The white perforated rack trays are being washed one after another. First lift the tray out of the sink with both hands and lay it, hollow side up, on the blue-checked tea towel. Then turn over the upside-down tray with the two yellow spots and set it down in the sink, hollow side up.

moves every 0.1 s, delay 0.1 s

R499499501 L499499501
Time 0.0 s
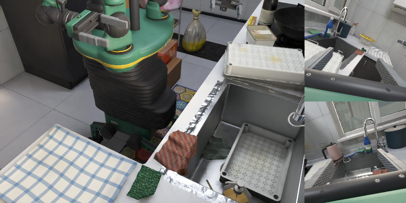C540 R475595445592507461461507408110e454543517 L582615536481507402403481517110e544551607

B501497500
B505489499
B509478498
L499499495 B513467498
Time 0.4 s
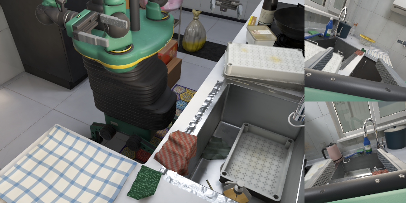C540 R475594443592507461460506408110e454543515 L582615534481506402403481518110e544551605

B517458497
B520451496
B522446496
B524442495
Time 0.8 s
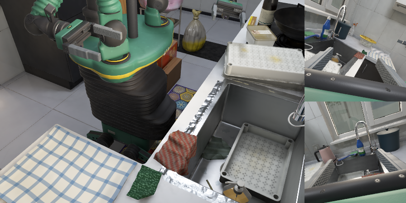C540 R472594421591507460459507409110e453543495 L579615510480507402404481519110e542551585

B524441495
B524442496
B523445496
B520449496
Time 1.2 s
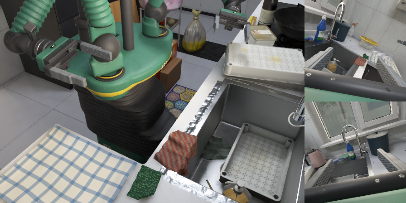C540 R467595392591507459458507409110e449543469 L576615480478507403404481520110e541551557

B517456496
B514465497
B511475498
B506485499
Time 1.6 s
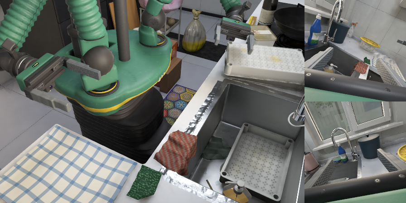C540 R463596372590507458457508410110e446543448 L573615459477508403404481521110e539551535

hold
hold
hold
hold
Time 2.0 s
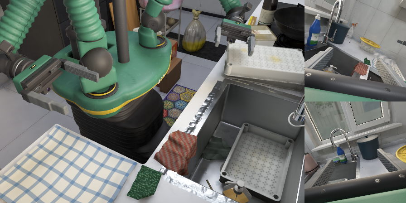C540 R463595371590507458457507410110e444543445 L573615458477507403404481521110e539551531

hold
hold
hold
hold
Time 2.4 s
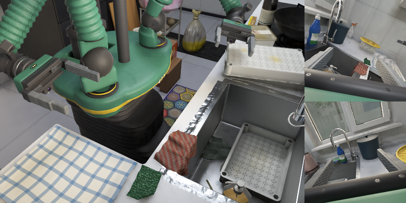C540 R463595370590507458457507410110e445543444 L573615458477507403404481521110e538551531

R500498501
hold
R500499501500500500460 L499499501500500500460
R502500502499499501460 L500500500501500499460
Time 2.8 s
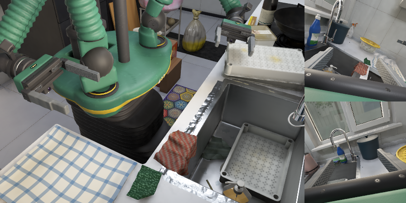C540 R463595371590507458457507410110e445543444 L573615458477507403404481521110e538551531

R507502503499497502460 L501501499503501498460
R514506505498495504460 L503503497505501496460
R521510507497493505469 L504506495507502494466
R529514509496490507500 L505508493510503492500
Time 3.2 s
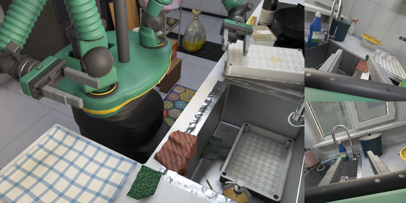C540 R468597372592510462462503408054e444543446 L574616457476513404404484521058e537551530

R537517510495487509500 L506510491513503491500
R542519511494486511500 L508512490515503490500
R544520512494485511500 L509513490516504489500
R545521512494485511500 L509512491516504488500
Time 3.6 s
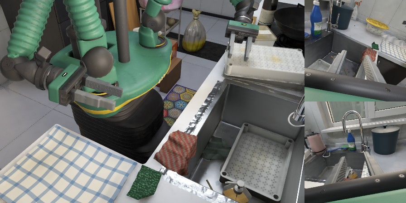C540 R484605376596520479480492402045e443543447 L577622452475535410403492524045e535549528

R546521511494485511500 L509512491516504488500
R546521512494486511500 L509512491515503489500
R546521514494486511500 L510512491515503489500
R546520518493486510500 L510512492516504488500
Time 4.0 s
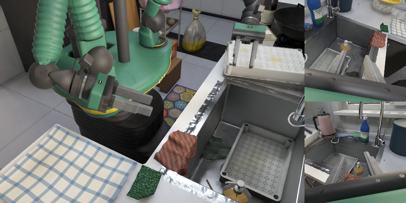C540 R504615381594534498504482402045e446543444 L581628448477558422405502530045e533549524

R546519521494486510500 L510512492516504488500
R546519524494487510500 L510511492516503488500
R545518526494487510500 L510510492515503489500
R544518526494487510500 L509510492515504489500
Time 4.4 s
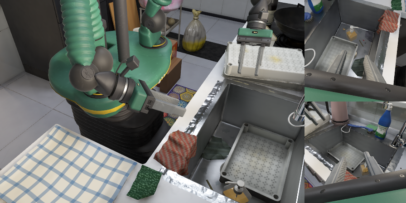C540 R524624390586549513528476407045e450543442 L586633444484578439408510537045e533549520

R544519525494486510500 L510511492516504488500
R545520524494486510500 L510514493515504489500
R544520523493486510500 L509517494513503490500
R544520522493486510500 L507524495511502492500
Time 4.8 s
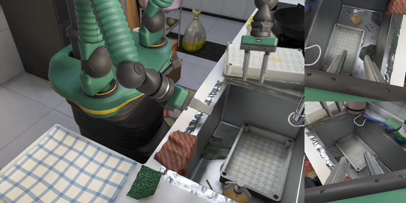C540 R543633400574563525551474418045e459543438 L590639441494591459412515545045e534551513

R544520522494486511500 L505530496508502493500
R544520520494486511500 L503540498505501496500
R544520519493485510500 L501547500503501498500
R541523517494486509500 L500551501
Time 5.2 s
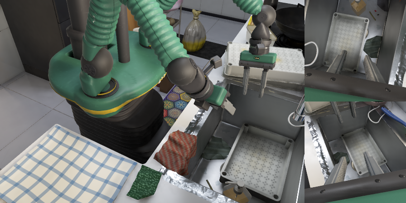C540 R562642409556576533571477434045e476546434 L593655439501595469415517549045e537555506

R536527514495488508500 L499553501500500499500
R528533510495491506500 L499555502
R521539508496494505500e537523498 L499554501
R512545505498497503500e532524496 L499553501
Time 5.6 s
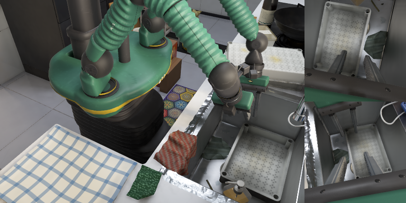C540 R576655414540584536584482448045e495555432 L593678439501595470415517550045e544562500

R506550502e528524492 L499551501
R501553500 L499544501
R499554499499500499500 L499535501
R498554499 L499524501
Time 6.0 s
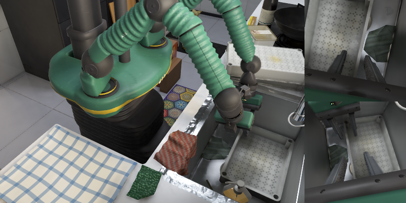C540 R579677416538585536585483450045e507565429 L593699439501595470415517550045e554574496

R498552499 L499515500
R499545499 L499507500
R499536499500501500500
R499525500
